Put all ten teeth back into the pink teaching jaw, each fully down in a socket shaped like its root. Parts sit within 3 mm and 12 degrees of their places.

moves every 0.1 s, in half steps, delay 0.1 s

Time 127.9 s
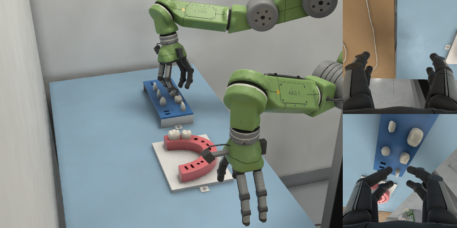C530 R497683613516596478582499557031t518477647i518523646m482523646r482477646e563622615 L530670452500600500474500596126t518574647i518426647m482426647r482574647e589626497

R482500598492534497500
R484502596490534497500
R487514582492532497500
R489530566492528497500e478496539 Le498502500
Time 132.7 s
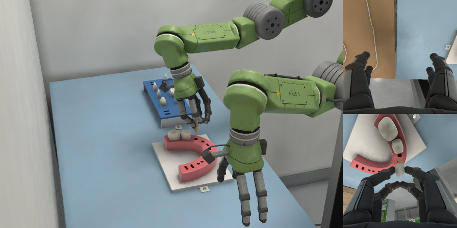C530 R514684552534593484545499589016t518484646i518516646m482506642r482494642e563623594 L530670451500600500474500596126t518574647i518426647m482426647r482574647e589627497

hold
hold
hold
hold
R500498504
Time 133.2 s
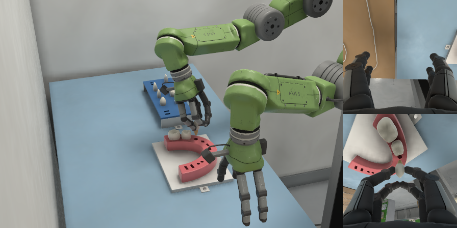C530 R514685552534593483545500589016t518484646i518516646m482506642r482494642e563623595 L530670451500600500474500596126t518574647i518426647m482426647r482574647e589627497

hold
R500500504
hold
hold
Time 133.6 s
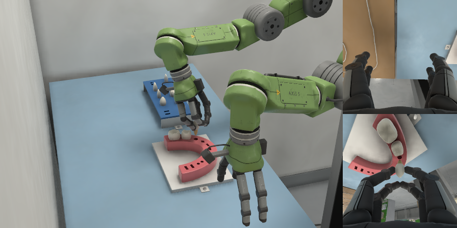C530 R514685552534593483545500589016t518484646i518516646m482506642r482494642e563623595 L530670451500600500474500596126t518574647i518426647m482426647r482574647e589627497

R502498502
R502506502
R502520502498500502500
R502532502
R502538502
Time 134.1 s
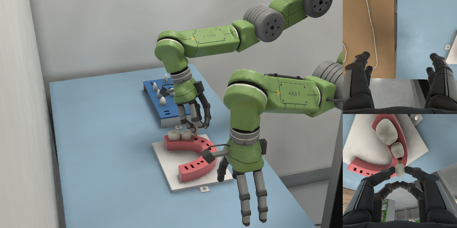C530 R514689552533593483545501589016t518484646i518516646m482506642r482494642e563625595 L530670451500600500474500596126t518574647i518426647m482426647r482574647e589627497

R502534502
R502524502
R502514502
hold
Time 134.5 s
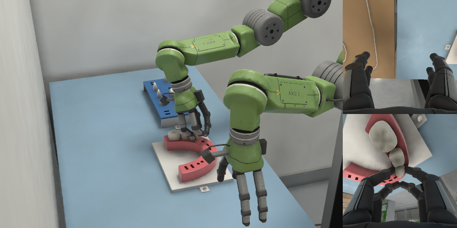C530 R514695552533593483545501589016t518484646i518517646m482506642r482494642e563627595 L530670451500600500474500596126t518574647i518426647m482426647r482574647e589627497

hold
R502498502t500509497i500487496m500497499r500503499
Rt500503499i500495499m500499500r500501500
Rt500499500i500501500m500501500r500499500
Rt500499500m500501500r500499500
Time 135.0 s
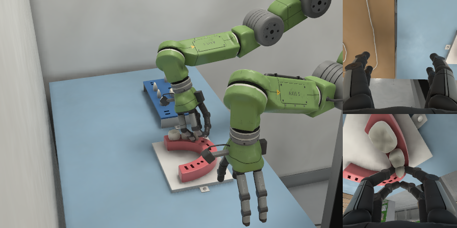C530 R514694552533593483545501589019t518483647i518518647m482507643r482492643e563627595 L530670451500600500474500596126t518574647i518426647m482426647r482574647e589627497

Rt500498500i500502500m500502500r500498500
Rt500498500i500502500m500502500r500498500
R502496502t500499500i500501500m500501500r500499500
R502482502t500497500i500503500m500507501r500493501
R500464504i500502500m500510503r500490503
R495450513502506504500m500510503r500490503
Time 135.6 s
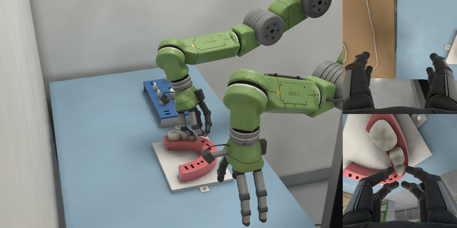C530 R514691552533593482545501589026t518479647i518521647m482514644r482486644e564626595 L530670451500600500474500596126t518574647i518426647m482426647r482574647e589627497

R491446527503514506500t500499500m500507502r500493502
R482458554505520508500m500504501r500496501
R472476579507524509500m500503501r500497501
R466492592507526509500
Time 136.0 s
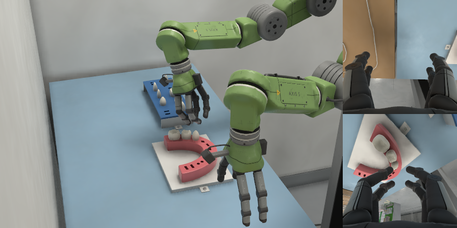C530 R510682563525595482557501582027t518478647i518521647m482521646r482479646e567624600 L530670451500600500474500596126t518574647i518426647m482426647r482574647e589627497

R462498597507526509500
R460502599509526507500
R462502597511526507500
R462502597511528509500
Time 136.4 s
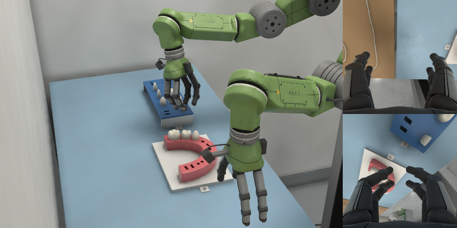C530 R501683583516597483572501570027t518478647i518521647m482522647r482478647e567625605 L530670452500600500474500596126t518574647i518426647m482426647r482574647e589627497

R460500597511528509500
R460500597511526509500
R460500597511526507500
R462502597513528507500
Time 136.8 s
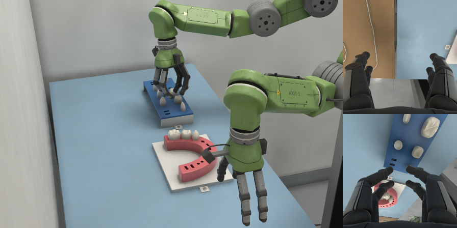C530 R492683604507599488584500554027t518478647i518521647m482522647r482478647e564625610 L530670452500600500474500596126t518574647i518426647m482426647r482574647e589627497

R460500595513528507500
R460502595513526507500
R462504593513526505500
R468518580511524505500
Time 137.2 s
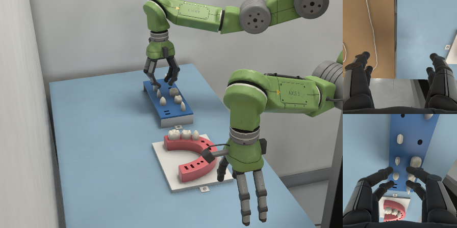C530 R483684624502600495593500536027t518478647i518521647m482522647r482478647e558624616 L530670452500600500474500596126t518574647i518426647m482426647r482574647e589627497

R474532559509520505500
R486544534506512503500
R495548513504506502500
R502542500
